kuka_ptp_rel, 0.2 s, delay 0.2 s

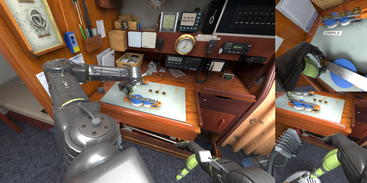R joints 24 -6 -44 120 -146 101 -145, 282 141 63, -42 30 -86, 73 67 -12, 96, tips 15 -12 123, 21 106 124, 4 106 125, -13 107 122, -28 104 102. L joints 69 102 -80 118 54 -92 111, 293 577 73, 0 1 -100, 3 -100 -1, 17, tips 15 -31 124, 24 -64 125, 6 -63 124, -10 -40 63, -21 -39 57. Torso joints 347. Base. Head 59 38. Camera 64 78 528, 40 67 -62, 86 -51 0

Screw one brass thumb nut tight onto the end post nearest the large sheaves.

R: PTP_REL {A1 0.02, A2 -0.02, A3 -0.01, A4 0.04, A5 -0.01, A6 0.05, A7 0.04}
L: PTP_REL {A1 0.62, A2 1.92, A3 -0.98, A4 1.02, A5 -0.64, A6 3.98, A7 -4.94}
L: GRIP(2.5)
L: SET_middle({middle_x 0.8, middle_y -1.1, middle_z 0.9})
L: SET_ring({ring_x 0.1, ring_y 0.1, ring_z -1.7})
L: SET_little({little_x -0.2, little_y -0.5, little_z -1.1})
